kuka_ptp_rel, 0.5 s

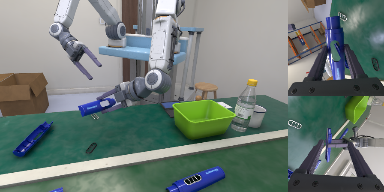R joints -2 40 111 74 58 -68, 695 29 210, 2 82 -58, -22 57 79, 62. L joints 19 64 86 64 69 -70, 770 138 112, 12 -85 -51, 14 52 -84, 42. Torso joints 708. Camera 1181 545 389, -80 -45 -39, -50 86 4

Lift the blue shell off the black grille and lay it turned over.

R: PTP_REL {A1 -1.80, A2 27.05, A3 -23.78, A4 10.21, A5 24.76, A6 -10.75}
L: PTP_REL {A1 2.40, A2 9.02, A3 -0.85, A4 1.76, A5 21.16, A6 -15.81}
L: GRIP(31.5)
